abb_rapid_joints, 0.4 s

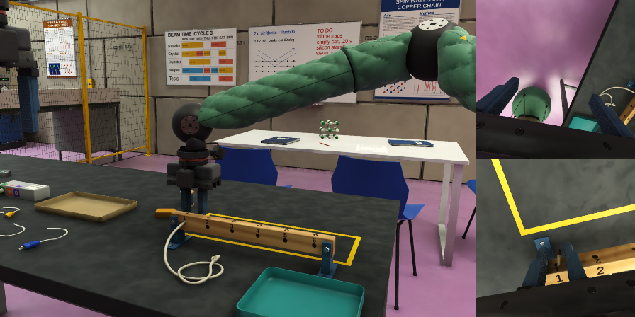R joints -45 125 31 91 115 -71 -67, 798 -551 907, -1 0 -100, -100 7 1, 26. L joints 114 6 -96 65 -67 98 -122, 865 -141 1145, 0 0 -100, 0 -100 0, 110. Torso joints 511. Camera 419 197 1202, 34 -92 -19, -94 -35 1
T_ROB_R: MoveAbsJ [-45.0,125.5,30.7,91.1,114.9,-71.1,-66.6], vmax, fine, tool0;
T_ROB_R: g_MoveTo 26.3;
T_ROB_L: MoveAbsJ [114.3,6.5,-95.6,64.5,-67.3,97.5,-121.6], vmax, fine, tool0;
T_ROB_L: g_MoveTo 110.0;
Set_torso [510.9];

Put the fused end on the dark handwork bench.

T_ROB_R: MoveAbsJ [-44.9,125.4,30.7,91.0,114.9,-71.2,-66.7], vmax, fine, tool0;
T_ROB_R: g_MoveTo 0.4;
